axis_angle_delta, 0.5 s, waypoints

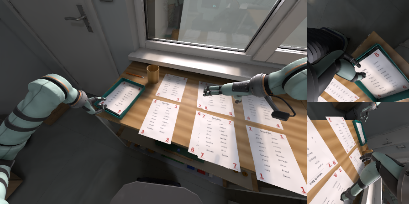R 514 -219 129, 36 -10 -93, 27 96 0, 81, tips 13 -19 99, 17 98 99, 4 98 101. L 493 281 71, 78 -32 -53, 56 0 83, 10, tips 13 -23 105, 13 -55 105, 5 -37 62. Base. Head 6 36. Camera 233 10 453, 59 9 -80, 10 -99 -3

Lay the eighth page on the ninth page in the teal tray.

right position: 0.1 0.0 0.0; thumb: 0.0 0.0 0.0; index: 0.0 0.0 0.0; middle: 0.0 0.0 0.0
left position: -0.5 0.3 8.2; rotation: -0.06 0.92 -0.40 0.2; gripper: 1.1; thumb: 0.1 0.0 0.0; index: 0.0 -0.1 0.0; middle: 0.0 0.0 -0.1
base: 0.0 0.0 0.0
